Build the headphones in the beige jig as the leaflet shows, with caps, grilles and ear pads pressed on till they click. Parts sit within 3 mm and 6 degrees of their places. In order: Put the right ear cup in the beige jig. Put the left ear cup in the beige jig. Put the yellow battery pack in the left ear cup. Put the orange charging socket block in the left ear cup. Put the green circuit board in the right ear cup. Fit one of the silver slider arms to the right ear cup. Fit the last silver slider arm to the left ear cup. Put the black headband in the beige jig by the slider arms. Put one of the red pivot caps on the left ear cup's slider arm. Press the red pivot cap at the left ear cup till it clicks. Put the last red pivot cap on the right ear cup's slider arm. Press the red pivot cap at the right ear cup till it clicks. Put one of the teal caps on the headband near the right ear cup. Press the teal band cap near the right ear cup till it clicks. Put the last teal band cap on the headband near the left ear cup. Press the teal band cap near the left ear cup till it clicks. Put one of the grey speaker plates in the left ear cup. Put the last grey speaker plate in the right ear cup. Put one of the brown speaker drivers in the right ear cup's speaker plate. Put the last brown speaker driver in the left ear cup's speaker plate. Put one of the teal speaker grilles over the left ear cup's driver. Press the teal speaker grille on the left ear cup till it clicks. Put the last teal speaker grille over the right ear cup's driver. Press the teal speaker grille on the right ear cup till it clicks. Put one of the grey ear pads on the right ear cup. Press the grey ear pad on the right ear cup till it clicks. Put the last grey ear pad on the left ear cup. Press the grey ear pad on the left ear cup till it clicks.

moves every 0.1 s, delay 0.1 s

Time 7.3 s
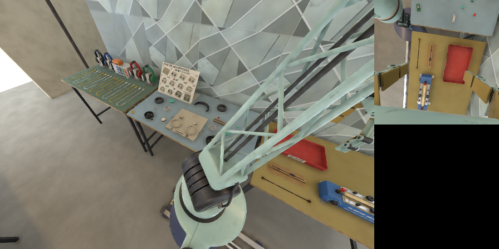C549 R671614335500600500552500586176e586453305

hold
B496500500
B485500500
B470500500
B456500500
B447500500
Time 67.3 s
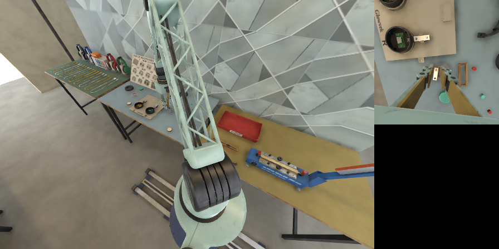C549 R454685469500600500571500571024e475503407

R500509500
R500503500
hold
hold
R500500500500499500488
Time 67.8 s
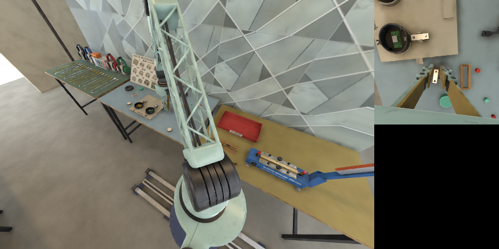C549 R454688468500600500571500571024e475504408

R500500500
R500500500500500500500
hold
hold
hold
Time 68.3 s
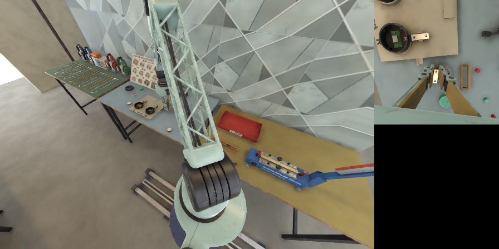C549 R454688468500600500570500571015e475504408

R500494500
R499486500500501500500
R493477503500505500500
R485473508500510500500
R473478514499518499500
R463485520499525499500
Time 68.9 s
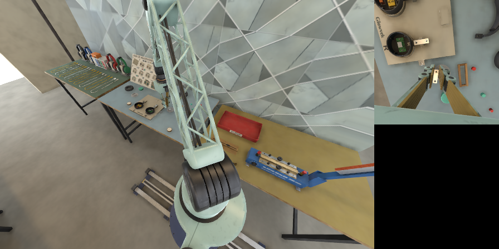C549 R450678471500600500578500563015e473500404

R454492525500531500500
R451495527501534501500
R449497527501535501500
R448498527501535501500
R450499527502534501500
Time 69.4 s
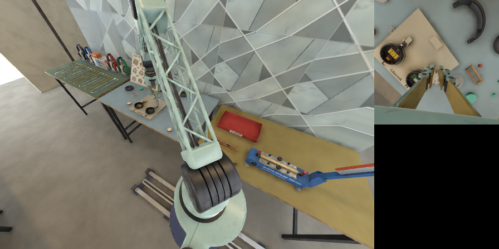C549 R426674484501600498600499509015e459511406

R453500526502532501500
R457501523502530502500
R461504521502527502500
R469510516502521502500
R478515512502515501500
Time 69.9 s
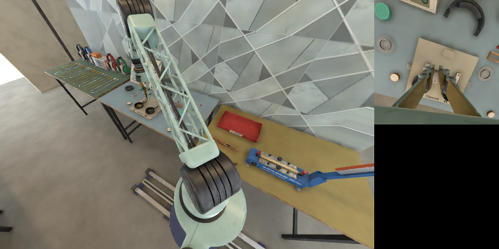C549 R404674496501600499590498456015e448526410

R488516507502508502500
R496513503
R500507500501500501500
hold
hold
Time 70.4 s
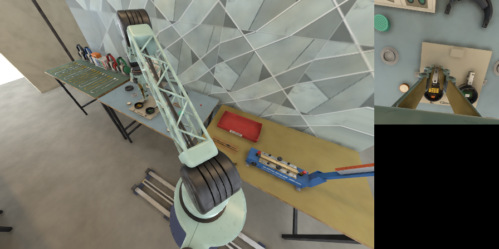C549 R399681498500600500585500447015e446530411

hold
R500503501
R501506501
R501509500
R500509500
